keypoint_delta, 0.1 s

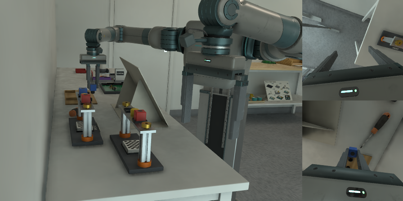R -290 316 1544, 0 100 0, -92 0 -40, 31. L 145 214 666, 1 100 0, -67 1 75, 128. Base. Camera 427, 1 24 97, 100 -5 0

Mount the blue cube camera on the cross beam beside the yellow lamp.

R529486434470499490530499508 L500500500
